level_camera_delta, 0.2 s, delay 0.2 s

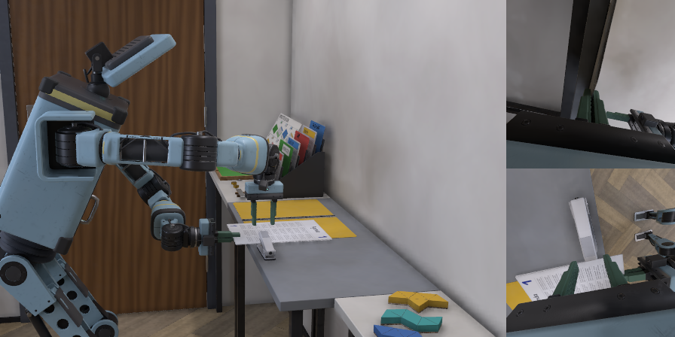R 35 553 1790, -1 100 -1, -98 -1 -18, 46. L -52 636 1881, 98 5 19, 5 -100 0, 3. Base. Camera 641, 0 21 98, 100 -1 0

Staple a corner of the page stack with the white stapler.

R500500500500500500454 L522486504498500508501
